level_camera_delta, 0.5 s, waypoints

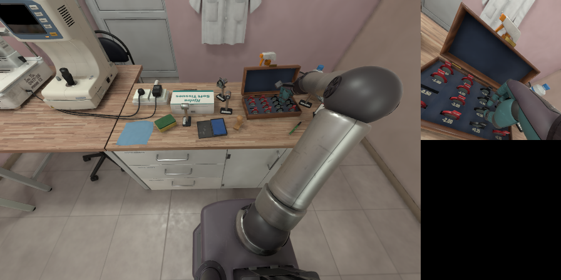R 375 536 638, 2 100 7, 7 -7 100, 2, tips 15 34 125, 16 59 126, 6 44 73, -9 40 66, -21 39 59. Base. Head -3 54. Camera 606, 0 81 58, 100 0 0

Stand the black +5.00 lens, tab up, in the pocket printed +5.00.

R502495470501495503500t500499500i500500500m500500501r500499500l500500501 B500500500
